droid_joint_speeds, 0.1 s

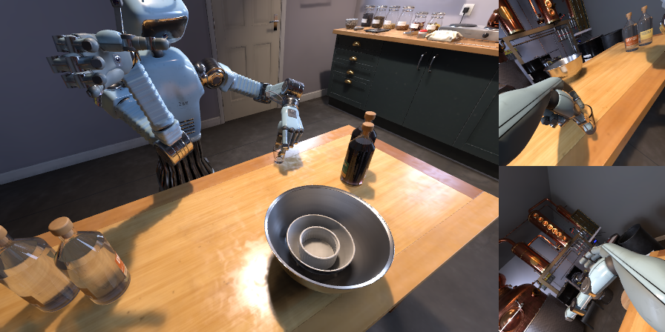R joints 81 -11 19 126 -23 -85 75, 638 -110 470, 73 68 5, 68 -73 9, 108, tips 16 23 126, 25 155 127, 7 155 127, -11 156 122, -28 156 103. L joints -5 58 32 123 93 -65 -5, 451 293 59, -9 -30 -95, -90 44 -5, 21, tips 17 -56 128, 16 -118 127, 7 -70 79, -9 -62 65, -21 -61 56. Torso joints 219. Camera 1028 -133 526, -71 36 -61, 48 87 -4

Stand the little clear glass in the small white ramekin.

[0.00, 0.00, 0.00, 0.00, 0.00, 0.00, 0.00, 0.00, 0.000, 0.000, 0.000, 0.000, 0.000, 0.000, 0.000, 0.000, 0.000, 0.000, 0.000, 0.000, 0.000, 0.000, 0.000, 0.00, 0.00, 0.00, 0.00, 0.00, 0.00, 0.00, 0.94, 0.000, 0.000, 0.000, 0.000, 0.000, 0.000, 0.000, 0.000, 0.000, 0.000, 0.000, 0.000, 0.000, 0.000, 0.000, 0.000]
